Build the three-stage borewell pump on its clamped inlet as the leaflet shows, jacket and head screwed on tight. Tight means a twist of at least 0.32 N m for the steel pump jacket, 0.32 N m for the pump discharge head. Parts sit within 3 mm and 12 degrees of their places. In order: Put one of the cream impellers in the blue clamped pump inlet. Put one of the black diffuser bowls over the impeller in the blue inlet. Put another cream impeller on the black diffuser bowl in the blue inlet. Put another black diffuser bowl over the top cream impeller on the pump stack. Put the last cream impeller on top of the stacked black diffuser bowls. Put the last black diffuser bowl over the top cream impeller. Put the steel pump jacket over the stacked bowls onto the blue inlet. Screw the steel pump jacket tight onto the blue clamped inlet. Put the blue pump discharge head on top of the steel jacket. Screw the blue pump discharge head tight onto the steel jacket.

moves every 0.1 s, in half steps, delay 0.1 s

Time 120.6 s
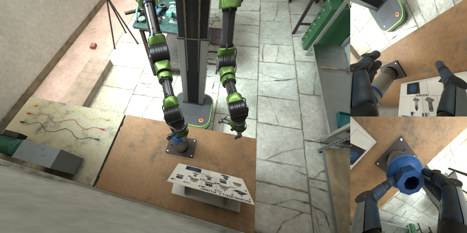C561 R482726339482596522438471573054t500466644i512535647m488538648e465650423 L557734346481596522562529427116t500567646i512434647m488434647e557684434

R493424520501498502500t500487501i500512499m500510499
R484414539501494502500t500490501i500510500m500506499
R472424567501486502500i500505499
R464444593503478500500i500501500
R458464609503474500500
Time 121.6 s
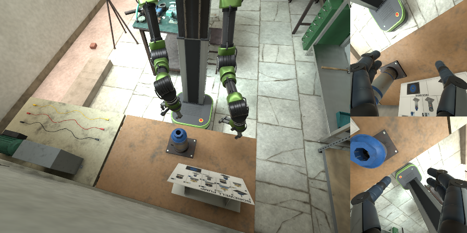C561 R472705366477596517424471558076t500453645i512546647m488546647e458676447 L558734346481596522562529427116t500567646i512434647m488434647e557684433

R483492545503490500500
hold
hold
hold
hold
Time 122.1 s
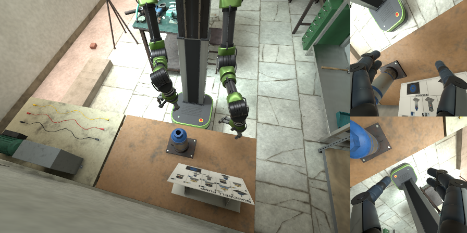C561 R469703375475596516420470552076t500453645i512546647m488546647e457680454 L558734346481596522562529427116t500567646i512434647m488434647e557684433

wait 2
R497500502
hold
R497500500
R498500501
hold
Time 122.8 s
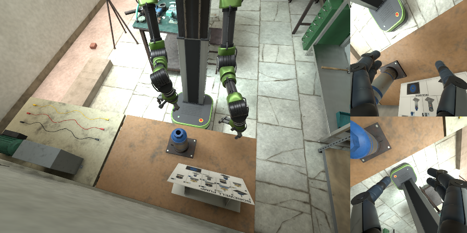C561 R469703375475595516420470552076t500453645i512546647m488546647e457680453 L558734346481596522562529427116t500567646i512434647m488434647e557684433

hold
hold
hold
hold
hold
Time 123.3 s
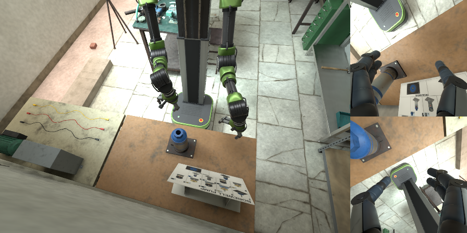C561 R469704375475595516420470552076t500453645i512546647m488546647e457680453 L558734346481596522562529427116t500567646i512434647m488434647e557684433

hold
hold
